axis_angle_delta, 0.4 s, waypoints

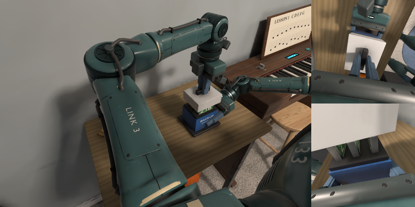R 474 -19 39, -17 92 -34, 98 18 0, 88. L 471 -12 175, 1 0 -100, -98 -18 -1, 13. Base. Camera 60 250 553, 72 -15 -68, -28 -96 -8

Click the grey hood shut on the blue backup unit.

right position: 0.0 0.0 0.0; gripper: 7.8
left position: 0.3 0.2 -1.1; rotation: -0.77 0.64 0.00 1.8; gripper: 0.0
base: 0.0 0.0 0.0
